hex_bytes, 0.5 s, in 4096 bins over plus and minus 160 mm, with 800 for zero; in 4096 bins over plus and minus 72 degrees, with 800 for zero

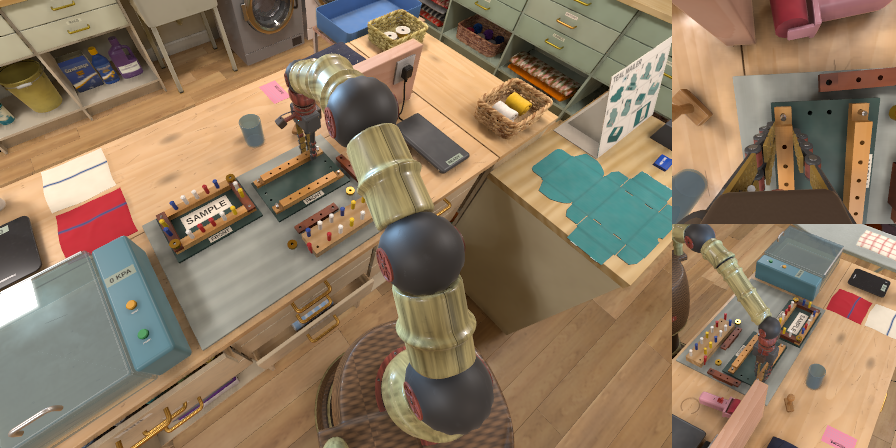R -85 790 744, 1 100 1, 58 0 -81, 25. Camera 838, 0 86 50, 100 0 0

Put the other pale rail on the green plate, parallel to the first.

80280B81E806809800E16
